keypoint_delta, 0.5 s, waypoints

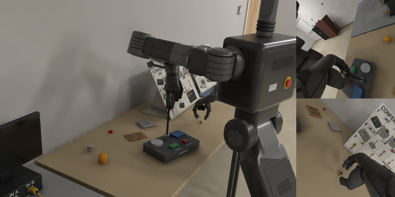R 330 758 1761, 0 100 0, -91 0 41, 30, tips 15 25 124, 24 70 125, 6 69 125, -10 41 66, -21 39 59. L 123 585 1474, 0 100 0, -8 0 100, 10, tips 15 -33 124, 24 -59 125, 6 -59 125, -10 -43 56, -22 -42 51. Base. Camera 799, 2 35 94, 100 -5 0

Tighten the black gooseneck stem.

R500499500505501498497501502t500500500i500500500m500500500r500500500l499500499 L501500500510499486485499513t500500500i500500500m500500500r500501500l501500500 B500500500
